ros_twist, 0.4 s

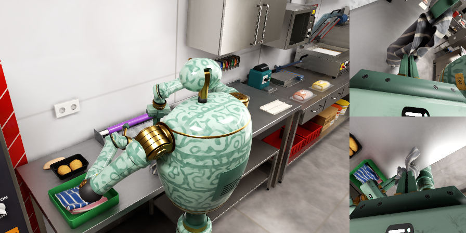R 362 -41 334, 20 0 -98, -33 -94 -7, 4. L 354 37 242, 4 -87 -50, -93 -21 29, 2. Base. Camera -670 773 1105, 65 -59 -48, -66 -75 3

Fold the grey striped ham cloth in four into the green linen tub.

right_twist: {linear: {x: 0.026, y: -0.005, z: 0.033}, angular: {x: 0.13, y: -0.13, z: -0.40}}
right_gripper: {position: 0.005}
left_twist: {linear: {x: 0.033, y: 0.012, z: 0.049}, angular: {x: 0.28, y: -0.34, z: -0.18}}
left_gripper: {position: 0.001}
cmd_vel: {linear: {x: 0.000, y: 0.000}, angular: {z: 0.000}}
